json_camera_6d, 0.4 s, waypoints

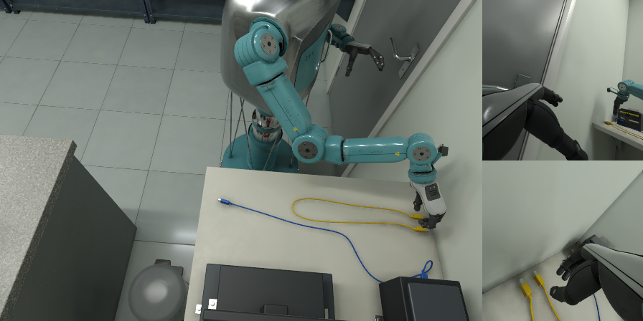R 521 154 899, 12 54 83, 24 80 -55, 24, tips 15 27 124, 21 66 125, 4 66 125. L 470 -348 1197, -4 98 -21, -85 8 52, 96, tips 15 12 123, 21 -106 124, 4 -106 125. Base. Camera 936, 3 -49 -87
{"right": {"position": [0.521, 0.154, 0.899], "rotation": [0.963, -0.268, 0.037, 0.243, 0.797, -0.553], "gripper": 0.024, "thumb": [0.015, 0.027, 0.124], "index": [0.021, 0.066, 0.125], "middle": [0.004, 0.066, 0.125]}, "left": {"position": [0.470, -0.348, 1.197], "rotation": [-0.524, -0.197, -0.829, -0.851, 0.077, 0.520], "gripper": 0.096, "thumb": [0.015, 0.012, 0.123], "index": [0.021, -0.106, 0.124], "middle": [0.004, -0.106, 0.125]}, "base": [0.000, 0.000, 0.000]}

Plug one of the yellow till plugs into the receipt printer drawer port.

{"right": {"position": [0.538, 0.163, 0.881], "rotation": [0.927, -0.127, -0.352, -0.091, 0.836, -0.541], "gripper": 0.024, "thumb": [0.015, 0.027, 0.124], "index": [0.021, 0.066, 0.125], "middle": [0.004, 0.066, 0.125]}, "left": {"position": [0.470, -0.348, 1.197], "rotation": [-0.524, -0.197, -0.828, -0.851, 0.078, 0.520], "gripper": 0.096, "thumb": [0.015, 0.012, 0.123], "index": [0.021, -0.106, 0.124], "middle": [0.004, -0.106, 0.125]}, "base": [0.000, 0.000, 0.000]}
